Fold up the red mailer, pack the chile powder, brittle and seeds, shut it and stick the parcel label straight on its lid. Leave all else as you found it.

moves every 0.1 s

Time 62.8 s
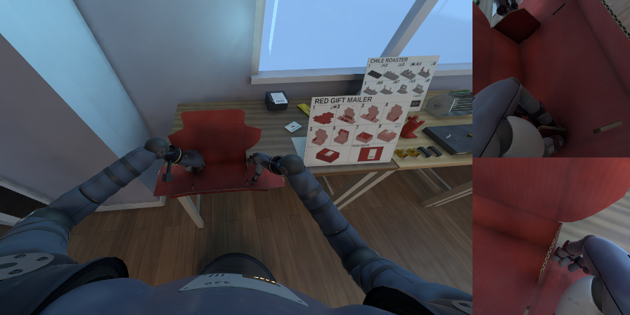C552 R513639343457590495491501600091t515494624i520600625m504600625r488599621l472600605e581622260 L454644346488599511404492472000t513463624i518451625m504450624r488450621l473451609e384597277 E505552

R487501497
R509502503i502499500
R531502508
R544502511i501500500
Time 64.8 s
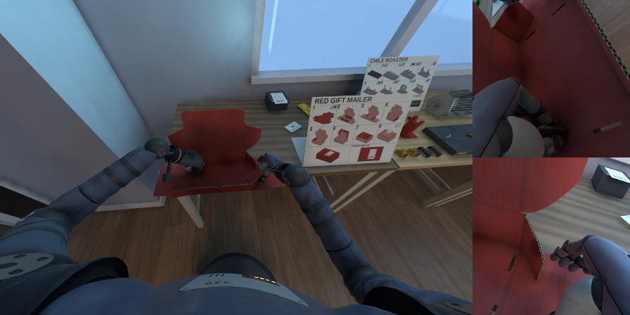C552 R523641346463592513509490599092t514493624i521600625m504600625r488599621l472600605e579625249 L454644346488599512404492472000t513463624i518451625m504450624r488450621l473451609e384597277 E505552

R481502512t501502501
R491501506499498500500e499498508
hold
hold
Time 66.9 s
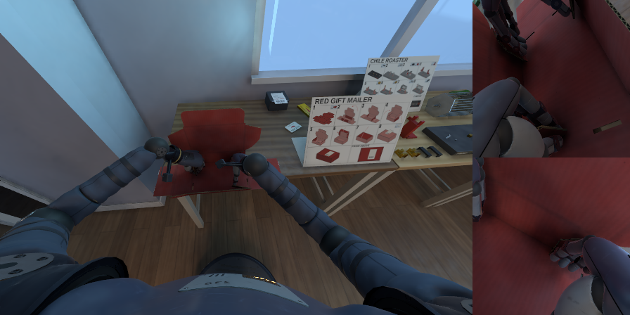C552 R497640343478598497490501599090t517494625i521600625m504599625r488599621l472600605e569620272 L454644346488599512404492472000t513463624i518451625m504450624r488450621l473451609e385597277 E505552

R534500513499496504500t499499499e524498493
R542498514499496504500t498499499e529497490
R547498511499499505500
R550497507499502505500t499500500
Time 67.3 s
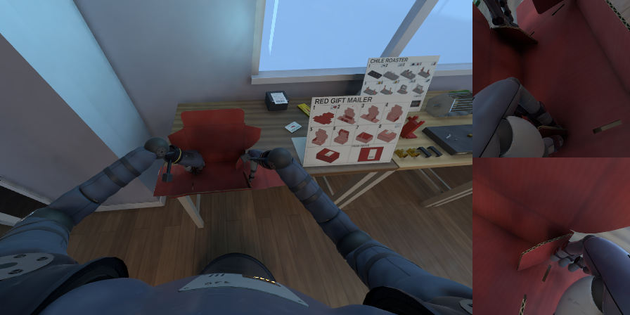C552 R511639347473596495485501599091t516494624i521599625m504599625r488599621l472600605e581618268 L454644346488599512404492472000t513463624i518451625m504450624r488450621l473451609e384597277 E505552

R551498503499504506500
R549499499499504507500
R545500488498502509500
R542501478498501512500
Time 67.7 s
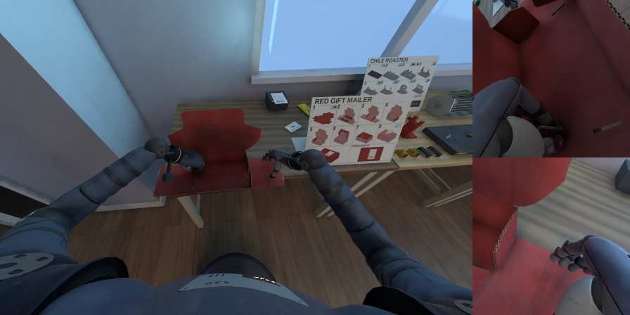C552 R535638345462592495490501599091t515494624i521599625m504599625r488599621l472600605e596616257 L454644346488599512404492472000t513463624i518451625m504450624r488450621l473451609e384597277 E505552

R539502470498501514500
R537502467498500515500
R535502468498500515500
R533502471498500514500
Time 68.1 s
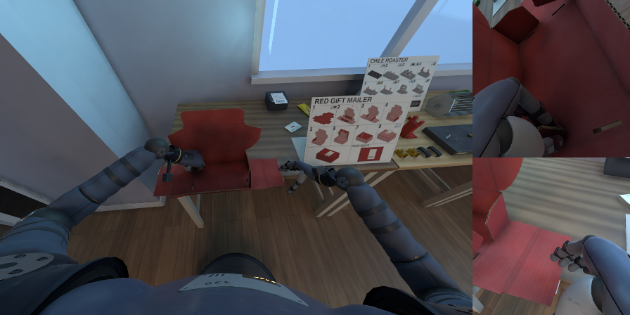C552 R551638331443582494491501600091t515494624i521599625m504599625r488599621l472600605e610609236 L454644346488599512404492472000t513463624i518451625m504450624r488450621l473451609e384597277 E505552

R527502476498500511500
R520502483499500508500
R510502492499500505500
R502502499
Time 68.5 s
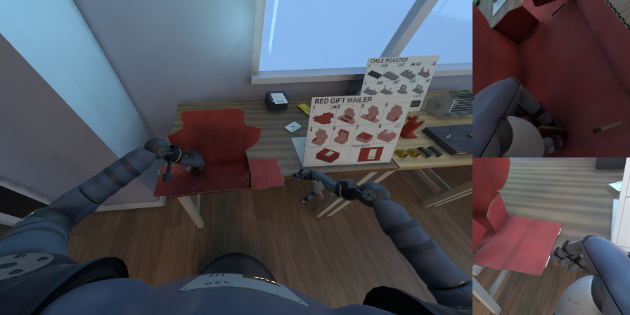C552 R559637322433574494491500600091t515494624i521599625m504599625r488599621l472600605e615604225 L454644346488599512404492472000t513463624i518451625m504450624r488450621l473451609e384597277 E505552

hold
hold
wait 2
R499502503
R498502504
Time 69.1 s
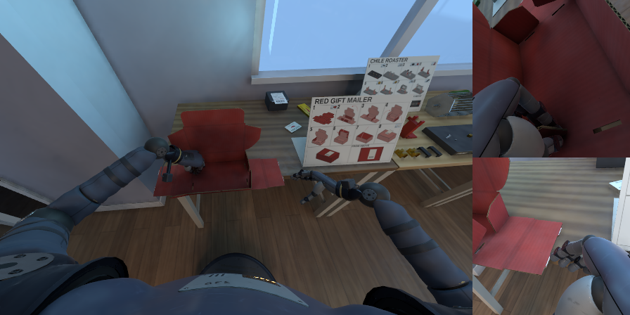C552 R559638322433574493491501600091t515494624i521599625m504599625r488599621l472600605e615604225 L454644346488599512404492472000t513463624i518451625m504450624r488450621l473451609e384597277 E505552

hold
hold
hold
R499509502500500501500t500506500i500495500m500494500r500494500l500498501
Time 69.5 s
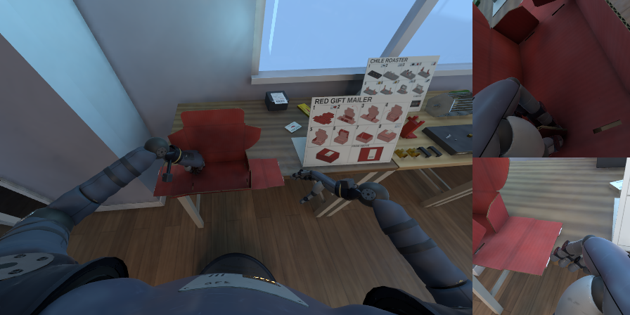C552 R559638322433574493491501600090t515494624i521599625m504599625r488599621l472600605e615604225 L454644346488599512404492472000t513463624i518451625m504450624r488450621l473451609e384597277 E505552

R499519503500500502500
R499528504499499504500i500495500
R498533505499499505500t500503500i500499500l501496502
R492532505499500504500t500510501i500495501m500497501
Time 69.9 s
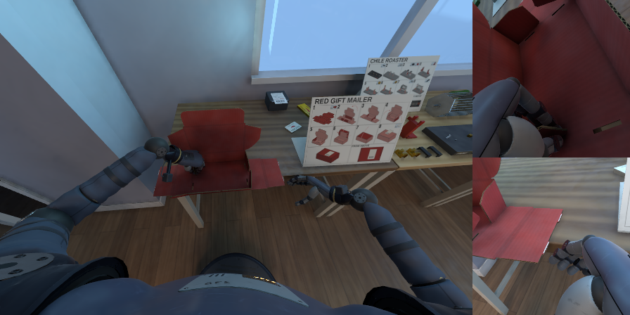C552 R558650323428569492489501599078t515501624i521594625m504594625r488594621l472596606e610609225 L454644346488599512404492472000t513463624i518451625m504450624r488450621l473451609e384597277 E505552

R487526505499500503500t500501500i500499500m500499500
R484516503
R484505501
R487490501
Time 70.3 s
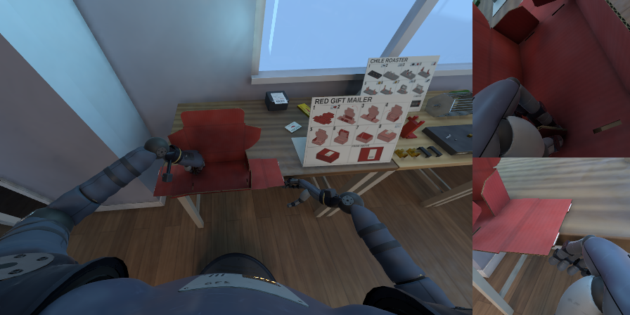C552 R552655323427568491489501599076t515502624i521593626m504593625r488594621l473594607e606613227 L454644346488599512404492472000t513463624i518451625m504450624r488450621l473451609e384597277 E505552

R492479501t500499500
R492473501
R487472501i501500500
R482473501500500499500
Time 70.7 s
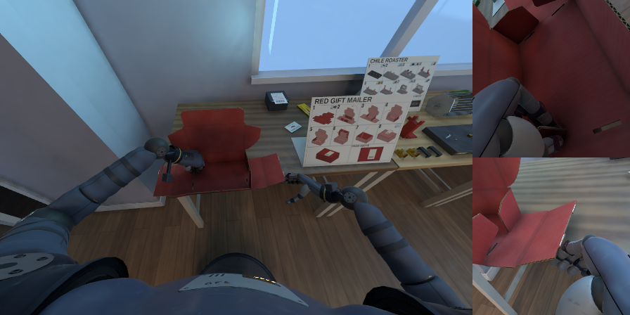C552 R547643323427568492490501599077t515501624i520593625m504593625r488594621l473594607e608611227 L454644346488599512404492472000t513463624i518451625m504450624r488450621l473451609e384597277 E505552

R478475501501499497500
R475478501503497494500
R473480503505495491500
R473483503507493489500
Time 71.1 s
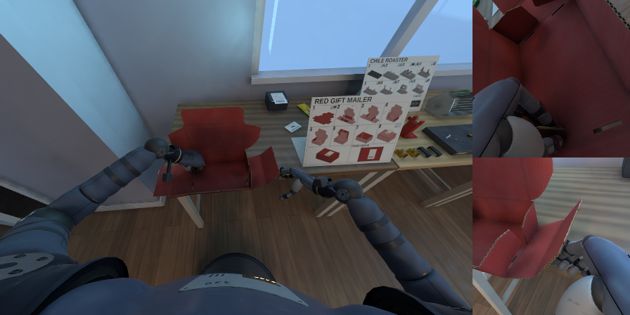C552 R538633323435575493485496599077t515501624i520592625m504593625r488594621l473594607e608611231 L454644346488599512404492472000t513463624i518451625m505450624r488450621l473451609e384597277 E505552

R474485504509492488500
R474487504511492487500
R474487503511493487500i501500500
R473489502512495487500
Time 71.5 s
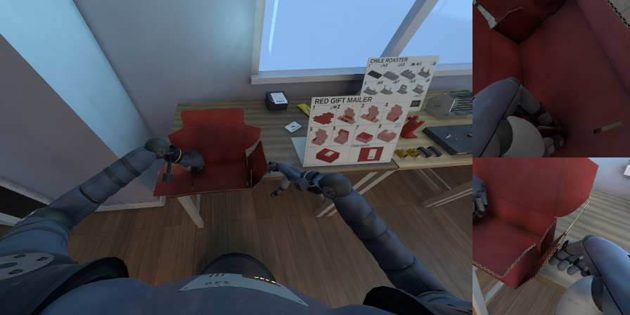C552 R529628324449586499474486596077t515501624i521592626m504593625r488594621l473594607e605614239 L454644346488599512404492472000t513463624i518451625m505450624r488450621l473451609e384597277 E505552

R474491502513495488500
R475494500514496490500i501502500
R476498499515498492500
R474501498516499494500
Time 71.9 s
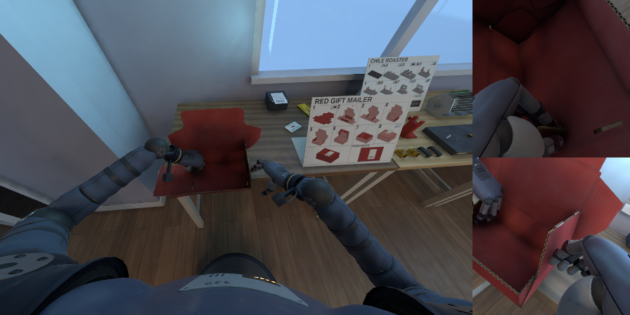C552 R518625324464591518466469589076t515501624i520592626m504593625r488594621l473594607e597619241 L454644346488599512404492472000t513463624i518451625m505450624r488450621l473451609e384597277 E505552

R473502497516500495500
R469504498514502497500i503503499
R467507502509505498500
R471508514501506499500
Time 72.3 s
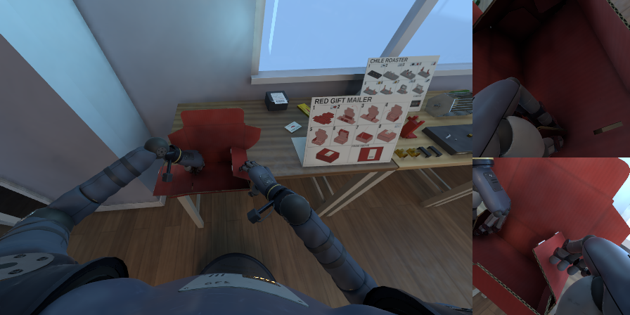C552 R506626324469588536470455584078t515501624i521595625m504593625r488594621l473594607e583626234 L454644346488599512404492471000t513463624i518452625m505450624r488450621l473451609e384597277 E505552

R479507526494506499500
R489506530490508498500
R496504526487510497500i500499501e475501533
R502503517487512498500i499499501e486498529
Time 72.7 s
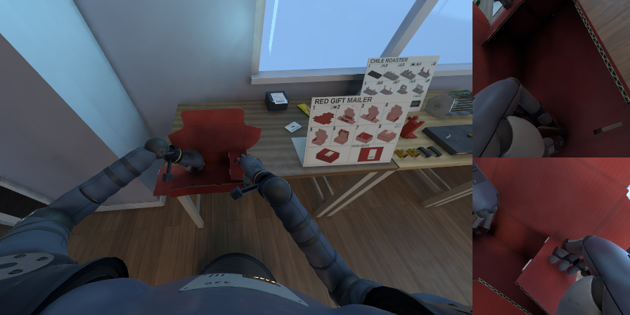C552 R503627334475593526480468593080t515499624i523594625m504593625r488594621l473594607e569629246 L454644346488599512404492472000t513463624i518451625m505450624r488450621l473451609e385597277 E505552

R507504510488514500500e494497522
R507508506490514501500t500503500i499499500m499500501e498497516
R503512504491512500500i499499500m499499501e500497513
R500513503494508500500e501497509
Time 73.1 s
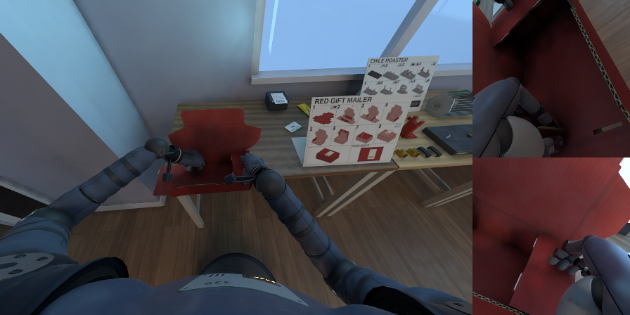C552 R505628335478595520498479598079t515500624i521593625m505594625r488595621l473594607e568628254 L454644346488599512404492471000t513463624i518451625m505450624r488450621l473451609e385597277 E505552

R498515503495504500500t500503501e502498504
R498516503496502499500r499498501e502500501
Rt501504501m498498502r499497501
R500515503495500500500m498497502
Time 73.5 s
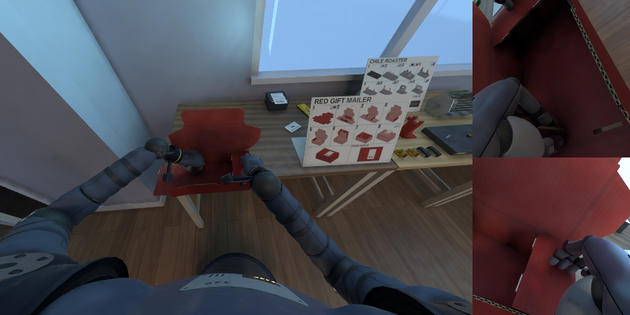C552 R504629336479595522501478597079t514499624i521593625m505594624r488595621l473594607e568627255 L454644347488599512404492471000t513463624i518451625m505450624r488450621l473451609e385597278 E505552

R500515503t501503501m498498502r499494501l500498501
Rt501506501i500497500m499497501r499492501l500495502
Rt501511501i500495501m499496501 Lt504481493i502510496m500503499
Rt502517501i500492501m499495501 L497510501t501493498i501503499m500501499
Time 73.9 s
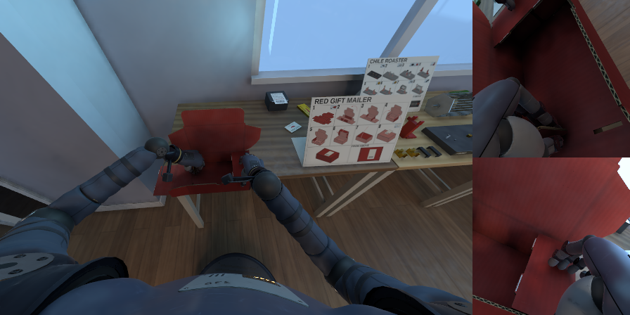C552 R504629336479595522500477597077t514500625i521589626m505594624r488595621l473590609e568627255 L454644347488599512404492471000t513463624i519451625m504450624r488450621l473451609e385597278 E505552

L498507501t500501500i499499500m500499500r500499500l500499500
L498506501t499502500i498498500m500498500r500498500l499498500
Rt501515501i500500499 L498505502t500503500i499496500m500497500r500496500l500497500
Rt501513501 L498504502t501503500i499495500m500495500r500495500l500495500
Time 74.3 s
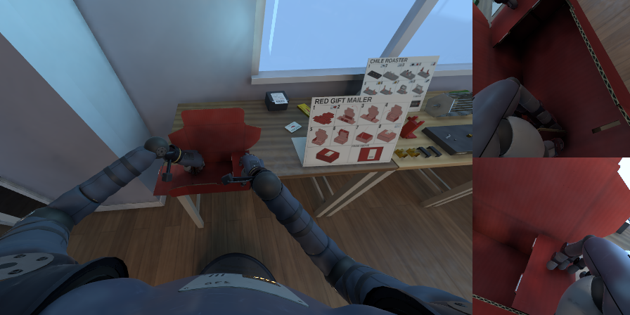C552 R504628335479595522500478597074t514500625i521584626m505594624r488595621l473589609e569627255 L454644346488599511404491472003t512467624i518449625m504448624r488447621l473449609e385597277 E505552

Rt501511501i500502500m499496501 Lt502511500i500484501m500487501r500486500l499481501
Rt501508500i500504500m499497501 Lt502509500i500481500m500487501r500487501l499484500
R500515502t501506500i500504500 Lt502506500i503478500m500489501l500490500
Rt501505500i500503500m499498501 Lt501500500i503481500r500495501l501495499
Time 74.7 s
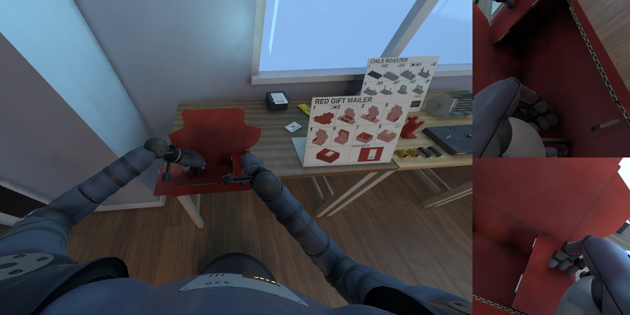C552 R505629335480595522500478597077t514499624i521589626m505594624r488595621l473589609e569627255 L453644346488599511405491472026t514476624i519434623m504434625r488434622l472433609e385597277 E505552

Ri500502500r500493501 L501503502i504485500r500498500
R500515500t501503501i500503500m499500501r500496501l500503499e503499500 L501498502i504489501
R500515499t501500501i500506500m499502502r500501501l500506498e507498502 L501492502t500496500i503491502
R500516498t501498500i500507499m499503501r500503501l500508497e509497503 L501484502t501487497i500505501m500503499
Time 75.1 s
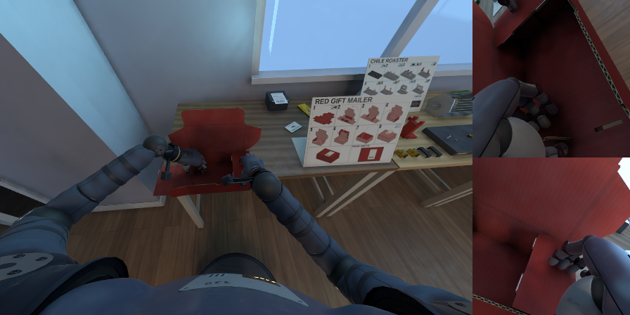C552 R504629335479595522501477597081t514499625i521594626m505595624r488596621l473593608e570626255 L453641346487599511405491472031t515473624i523421624m504433625r487432622l473430609e384596277 E505552

R500516498t501497500m499503501e508498503 L500477501t502476493i498514499m500506498
R500515499r499502501e505499501 L500470502t504469487i498520497m500509497
Rt500499500i500501500m499501502 L500467503t502480492m500506498
Rm498500502 L501470503t498521506i500498502m500494502
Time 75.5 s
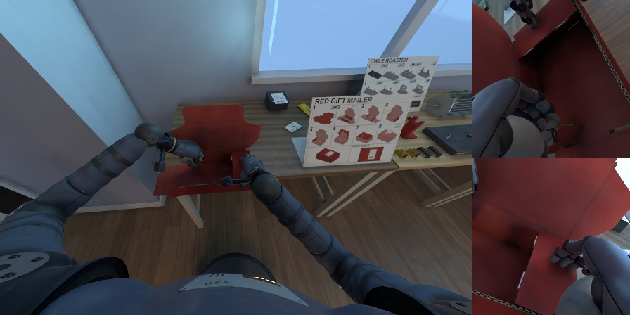C552 R504629334479595523501477597087t515496624i521597625m505599624r488600621l473597606e572626256 L454628346488599511405491472000t517447615i521438623m504440623r487432622l473430609e383592280 E505552

Rr499498501l500501500 L501478502t497530509
Rm498499503r499497501 L500489502t498525507
Lt500509502
Rr499496501
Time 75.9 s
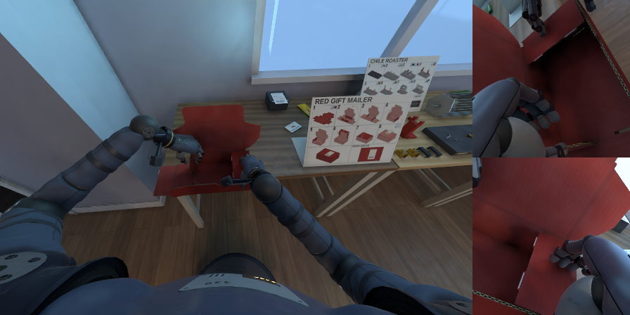C552 R504629334479595523501477597087t515496624i521597625m504598625r488600622l473597606e572626256 L454623346488599511405491472027t515474624i521432625m504432625r487432622l473430609e382590282 E505552

Rm498498503
Rr499496500
Rr499495500
L501502502
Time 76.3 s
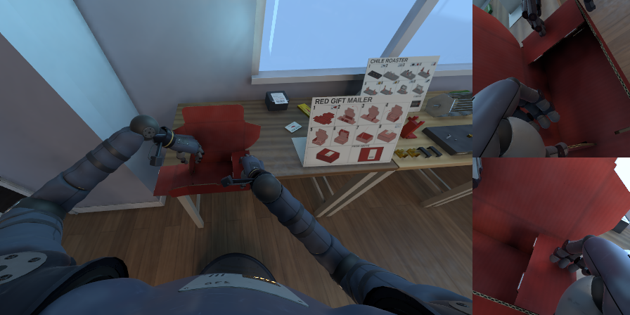C552 R504629334479595523501477597086t515496624i521597625m504598625r487598621l473597606e572626256 L454623346488599511405491472026t515474625i521432625m504432625r487432622l473430609e383590282 E505552

L502501502
hold
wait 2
Rm499498502
Le507512498
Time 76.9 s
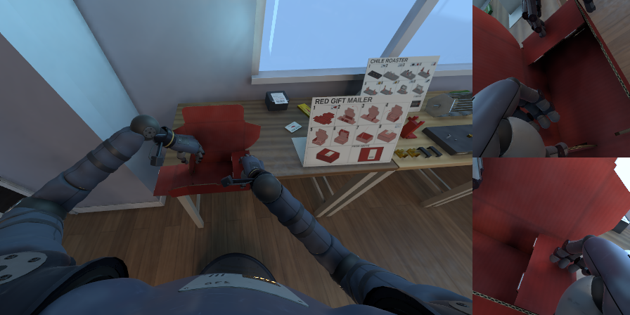C552 R504629334479595523501477597086t515496624i521597625m504598625r487598621l473597606e572626256 L454623345488599511405491472026t515474625i521432625m504432625r487432622l473430609e383590282 E505552

Le513520496
Rr500496501 Le514521496
hold
hold
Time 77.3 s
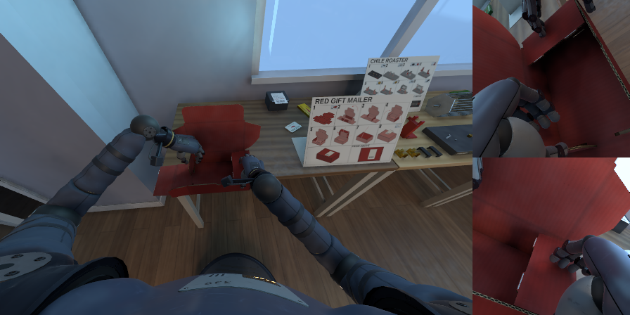C552 R504628334479595523501477597086t515496624i521597625m504598625r488598621l473597606e572626256 L454623345488599511404491472026t515474625i521432625m504432625r487432622l473430609e387597280 E505552

Rm498498502
hold
hold
L498500501501493497500t500505500i500495500m500495500r500494500l500494500
Rr499497501 L495498498502486494500t500514500i500486500m500486500r500488500l500486500
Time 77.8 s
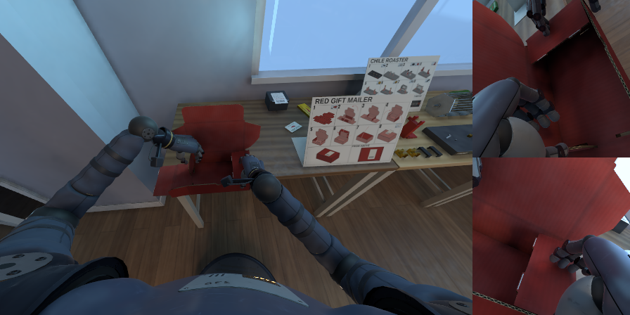C552 R504628334479595523501477597086t515496624i521597625m504597625r488598621l473597606e572626256 L453623345490599511407494465031t515476625i521430625m504430625r487429622l473427609e386597279 E505552

L494497496503483493500t500522500i500479500m500479500r500480500l500480499e491505476
L494497497503483492500t500526500i500476500m500479501r500474500l500478497
L495498498503483492500t500520500m500481500l500484496
L495498498503483493500i500489500r500488500
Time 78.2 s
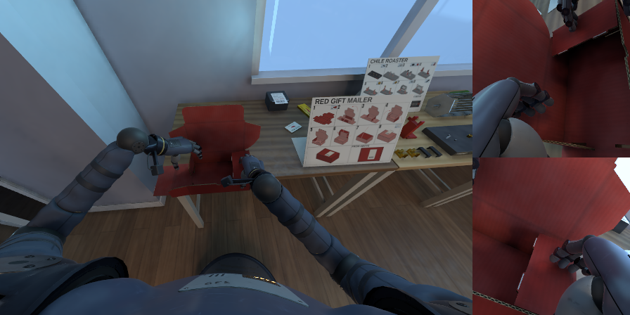C552 R504629334479595523501477597086t515496624i521597625m504598625r487598622l473597606e572626256 L451621343498599515419507442084t515504625i521404625m504405626r487402622l473402606e383599269 E505552

L495497497502484493500
L494497497502484493500
Rr500497501 L494498497503483493500
L495498497503483493500
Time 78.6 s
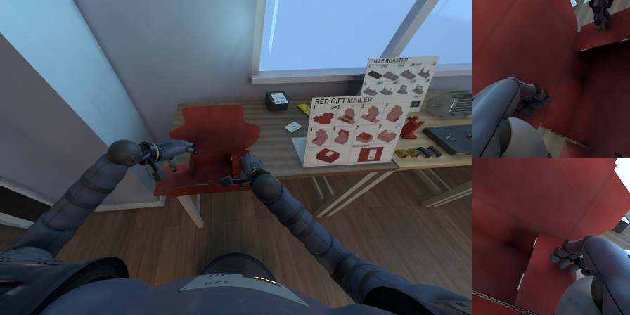C552 R504629334479595523501477597086t515496624i521597625m504598625r487598622l473597606e572626256 L449619341505598519437518425089t515506625i521401626m504401626r487400622l473401605e381602259 E505552

L495498497502483493500l499499500
Rm498497501r500496501 L495498497502483493500
L495498497503484493500
L495497497503484493500e516519478
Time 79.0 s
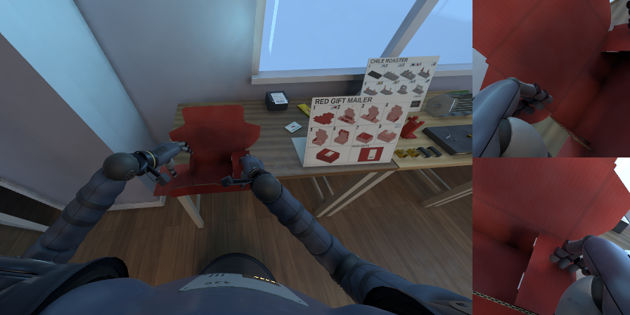C552 R504629334479595523501477597086t515496624i521597625m504598625r487598622l473597606e572626256 L447617339510596526460527413089t515506625i521401626m504401626r487400622l472401605e384607250 E505552

L495497497503483493500
L496498497502483493500
L495498500502483493500
L494498504503483493500
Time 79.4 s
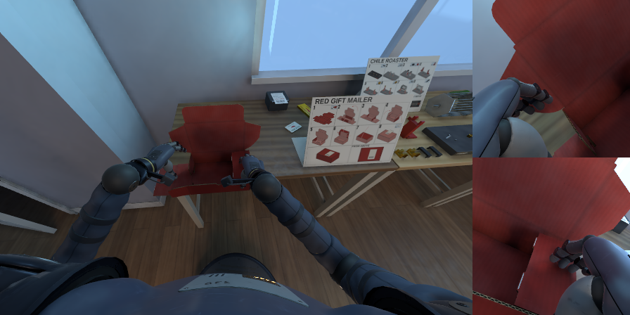C552 R504629334479595523501477597086t515496624i521597625m504598625r487598622l473597606e572626256 L445615337514594533487534407089t515506625i521401626m504401626r487400622l472401605e393615241 E505552

L494497508503484493500
L494496510502485493500
L496494510501490496500
L498493510501495499500
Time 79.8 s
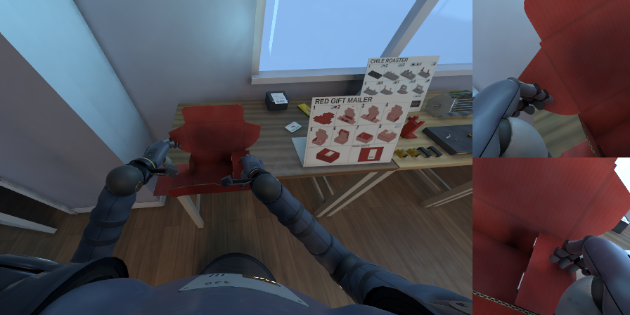C552 R504629334479595523501477597086t515496624i521597625m504598625r487598622l473597606e572626256 L442612341515591538507538408089t515506625i521401626m504401626r487400622l472401605e402621241 E505552

L499496514500499500500
Rr501497500 L499499520
L498501524
L498502524
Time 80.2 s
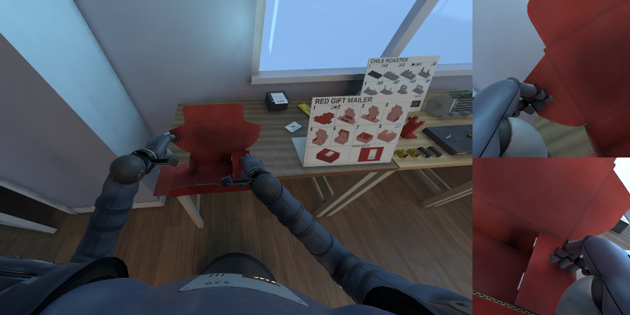C552 R504629334479595523501477597086t515496624i521597625m504598625r488598621l473597606e572626256 L442611348515591538507538408089t515506625i521401626m504401626r487400622l472401605e403621248 E505552

L499502522
Rm498497502r500497501 L499501520
Rm498496502 L499501517
L499501513m500499499
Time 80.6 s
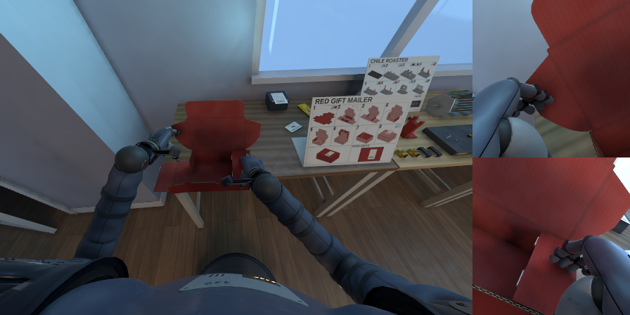C552 R504629334479595523501477597087t515496624i521597625m504599625r488598621l473597606e572626256 L441611355515591538507537408088t515506625i521403626m504401626r487400622l472401605e404621255 E505552

Li499498499
Rm498494502 L500501503i499497499m500499500
L501502492
Rm498493502 L502502481i500496499
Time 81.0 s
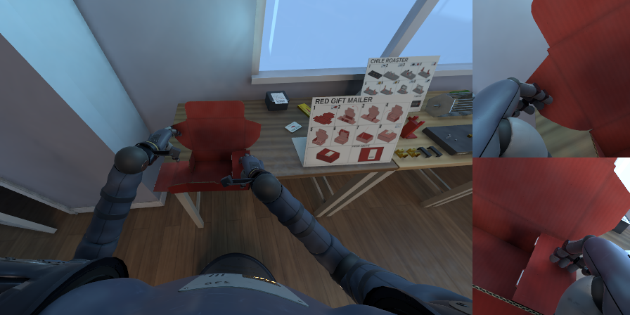C552 R504629334479595523501477597087t515496624i521597625m504599625r488598621l473597606e572626256 L441611353515591538507538408090t515506625i521401625m504400625r487400622l472401605e404621254 E505552

Rr499497501 L502502469
Rm498493502 L500504463i500501500
Rr498497501 L486510468
Rm498492501 L472517477
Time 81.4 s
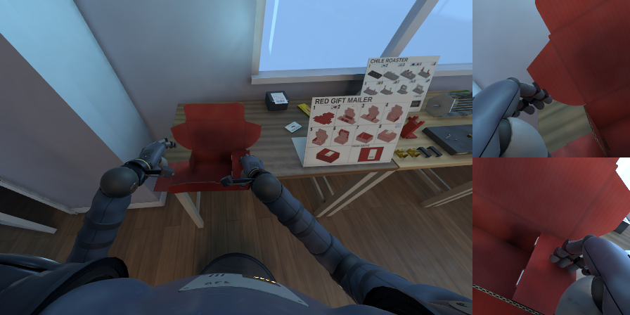C552 R504629334479595523500477597087t515496624i521597625m504599625r488598622l473597606e572626256 L437614338515591539507538408090t515506625i521401625m504400625r487400622l472401605e401620238 E505552

L470519483
Rm498491501 L477516486
L488509492
hold
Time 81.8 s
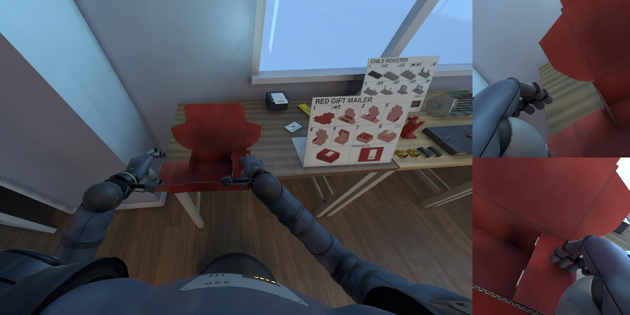C552 R504629334479595523500477597087t515496624i521597625m504599625r488598622l473597606e572626256 L429619333515591538507538408090t515506625i521401625m504400625r487400622l472401605e396614223 E505552

Rm499491501
Rr498497501
Rm499490501 L499501502499499499500
L494502500496497495500
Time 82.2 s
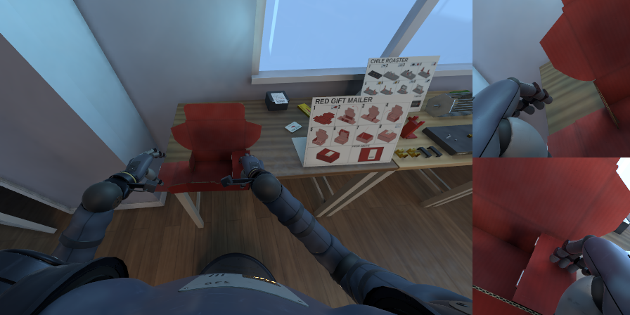C552 R504629334479595523500477597087t515496624i521597625m504599625r488597621l473597606e572626256 L429619332516591538508537407090t515506625i521401625m504400625r487400622l472401605e396614222 E505552

L489503498492495491500
Rr498498501 L487504496490493489500
L486505496490493489500
Rm499489501 L487513496491494490500
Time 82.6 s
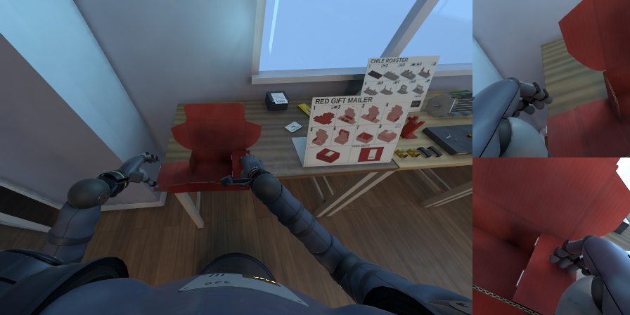C552 R504629334479595523500477597087t515496624i521597625m504599625r488597622l473597606e572626256 L423621330527592527522522405090t515506625i521401625m504400625r487400622l472401605e395613223 E505552

L490523497492494491500
L496535499495496494500
L504541501
Rr497498501 L516535502
